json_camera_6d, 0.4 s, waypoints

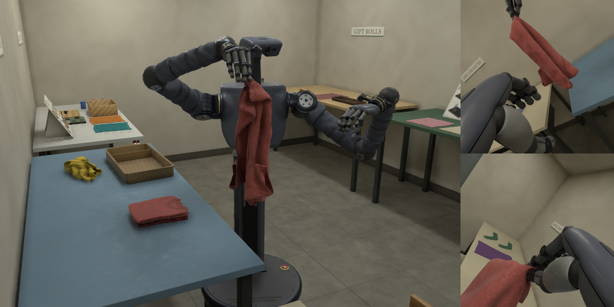R 49 -221 1193, 16 91 -37, 17 -40 -90, 0, tips 16 38 125, 22 52 126, 5 52 127, -12 47 122, -28 49 109. L 425 -77 1454, -43 90 -2, 72 36 59, 60, tips 15 -9 124, 21 -84 126, 4 -85 125, -12 -85 121, -26 -83 111. Base. Camera 724, -1 -96 -30
{"right": {"position": [0.049, -0.221, 1.193], "rotation": [0.972, -0.079, 0.222, 0.174, -0.396, -0.902], "gripper": 0.000, "thumb": [0.016, 0.038, 0.125], "index": [0.022, 0.052, 0.126], "middle": [0.005, 0.052, 0.127], "ring": [-0.012, 0.047, 0.122], "little": [-0.028, 0.049, 0.109]}, "left": {"position": [0.425, -0.077, 1.454], "rotation": [-0.540, -0.241, 0.807, 0.724, 0.357, 0.591], "gripper": 0.060, "thumb": [0.015, -0.009, 0.124], "index": [0.021, -0.084, 0.126], "middle": [0.004, -0.085, 0.125], "ring": [-0.012, -0.085, 0.121], "little": [-0.026, -0.083, 0.111]}, "base": [0.000, 0.000, 0.000]}

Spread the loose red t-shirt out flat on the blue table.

{"right": {"position": [0.048, -0.221, 1.193], "rotation": [0.972, -0.080, 0.223, 0.174, -0.397, -0.901], "gripper": 0.000, "thumb": [0.021, 0.081, 0.101], "index": [0.018, 0.027, 0.114], "middle": [0.005, 0.037, 0.119], "ring": [-0.012, 0.048, 0.122], "little": [-0.028, 0.049, 0.109]}, "left": {"position": [0.423, -0.077, 1.454], "rotation": [-0.539, -0.241, 0.807, 0.724, 0.356, 0.590], "gripper": 0.060, "thumb": [0.015, -0.009, 0.124], "index": [0.021, -0.085, 0.126], "middle": [0.004, -0.084, 0.125], "ring": [-0.012, -0.084, 0.121], "little": [-0.027, -0.086, 0.109]}, "base": [0.000, 0.000, 0.127]}
